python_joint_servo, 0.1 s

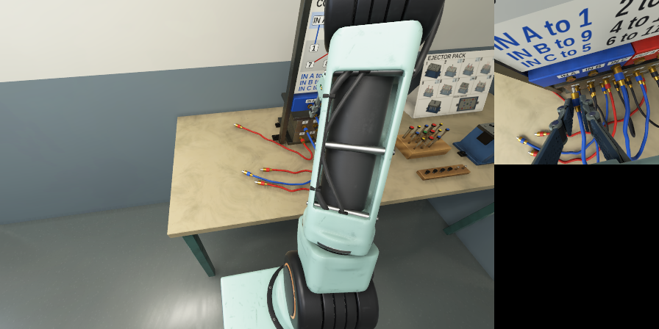R joints 7 27 -27 99 37 41 -55, 580 -233 227, 41 0 -91, 0 -100 0, 15. Torso joints 408. Base. Head -9 50. Camera -4 123 690, 63 -10 -77, -16 -99 0
arm.servo_j([0.127, 0.471, -0.473, 1.719, 0.654, 0.717, -0.960])
arm.gripper.move(0.015)
torso.move(0.408)
base.move(0.000, 0.000, 0.000)
head.move(-0.162, 0.881)

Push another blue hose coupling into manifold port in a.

arm.servo_j([0.123, 0.481, -0.473, 1.700, 0.651, 0.725, -0.948])
arm.gripper.move(0.000)
